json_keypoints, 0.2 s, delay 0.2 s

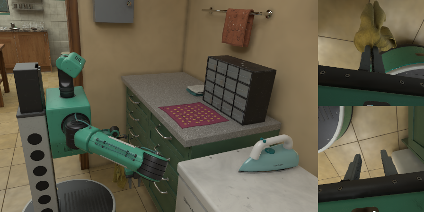R 354 -232 536, 0 0 -100, 100 -7 0, 40. L 370 314 387, 0 0 -100, 0 -100 0, 4. Base. Camera 4 -1299 1485, 38 85 -38, 92 -39 5
{"right": {"points": [354.6, -232.0, 656.0, 324.0, -230.2, 536.1, 384.1, -234.2, 535.8]}, "left": {"points": [370.0, 313.4, 507.4, 370.0, 301.6, 387.4, 370.0, 325.4, 387.4]}, "base": [0.0, 0.0, 0.000]}

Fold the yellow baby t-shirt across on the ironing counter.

{"right": {"points": [354.4, -232.0, 695.6, 323.8, -230.2, 575.7, 383.9, -234.2, 575.5]}, "left": {"points": [370.9, 313.1, 547.4, 370.9, 302.6, 427.4, 370.9, 323.7, 427.5]}, "base": [-0.2, -0.1, 0.000]}
